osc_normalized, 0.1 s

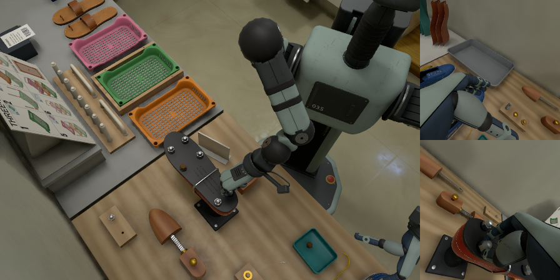R 455 -165 185, 6 -6 -100, 69 -72 8, 2, tips 3 29 103, 14 50 105, 5 38 53, -9 36 47. L 531 157 354, 24 -75 -61, -78 -52 33, 81, tips 13 10 103, 18 -89 104, 3 -89 105, -11 -90 102. Base. Camera 775 -75 1093, -43 -21 -88, -43 90 0

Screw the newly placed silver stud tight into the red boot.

[-0.007, 0.003, 0.001, -0.003, 0.008, -0.111, 1.00, 0.010, 0.005, -0.003, 0.000, 0.000, 0.000, 0.000, 0.000, 0.000, 0.000, 0.000, 0.000, -0.003, -0.004, 0.002, 0.000, 0.000, 0.000, -1.00, 0.000, 0.000, 0.000, 0.000, 0.000, 0.000, 0.000, 0.000, 0.000, 0.000, 0.000, 0.000, 0.000, 0.000, 0.000]
